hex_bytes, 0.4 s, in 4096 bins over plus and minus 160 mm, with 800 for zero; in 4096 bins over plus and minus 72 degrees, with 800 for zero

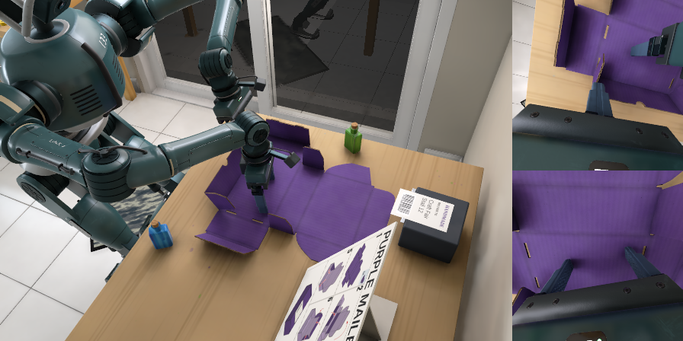R -47 836 675, 9 100 -3, -18 -1 -98, 95. L -94 778 827, 24 96 -12, -39 -2 -92, 0. Base. Camera 852, -7 74 66, 100 9 0

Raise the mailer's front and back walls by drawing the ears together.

8008008008008008002068DB8057DC8027FB802FFF800800800
